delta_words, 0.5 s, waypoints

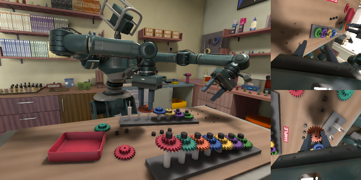R 44 165 495, 0 100 1, -79 0 62, 32. L 357 142 611, -67 74 -9, -74 -67 -8, 60. Base. Camera 278, 0 20 98, 100 -2 0

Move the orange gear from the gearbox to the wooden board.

R left 25 down 61 near 75 tipaway 0 close 32 L right 0 tipaway 0 B499500500
